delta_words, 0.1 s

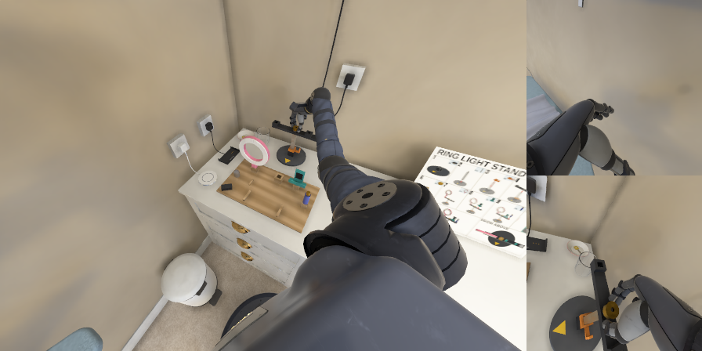R 164 507 749, -1 100 1, -35 -1 94, 33, tips 15 22 124, 24 71 125, 6 70 125, -10 41 66, -22 39 60. L -625 275 -131, -35 61 70, 89 0 45, 96, tips 15 12 123, 21 -106 124, 4 -106 125, -13 -107 122, -28 -104 102. Base. Head -42 49. Camera 704, 0 76 65, 100 0 0

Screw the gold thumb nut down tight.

R right 0 tipaway 0 close 1t500501500i500500500m500500500r500500500l500500500 L right 0t500500500 B500500500
